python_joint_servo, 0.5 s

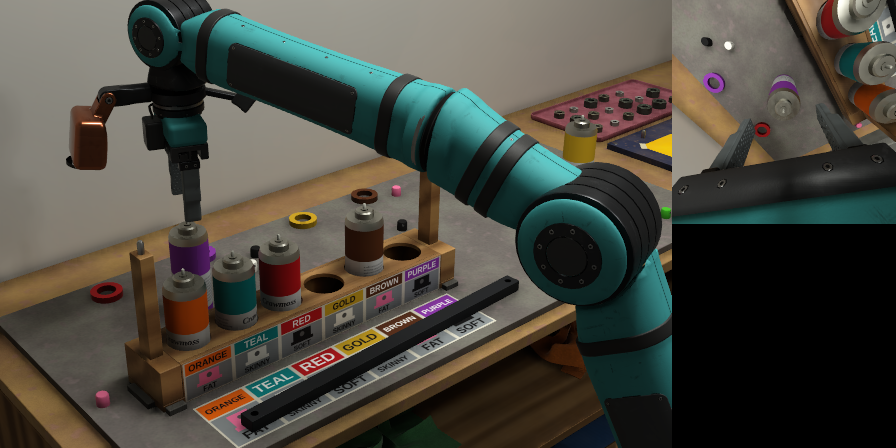R joints 0 21 60 0 99 -52, 852 6 185, 0 0 -100, -79 61 0, 77. Base. Camera 29 897 738, 49 -75 -44, -84 -55 -1
arm.servo_j([-0.007, 0.360, 1.048, 0.003, 1.726, -0.906])
arm.gripper.move(0.077)
base.move(0.000, 0.000, 0.000)

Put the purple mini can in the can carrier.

arm.servo_j([-0.006, 0.352, 1.102, 0.003, 1.680, -0.907])
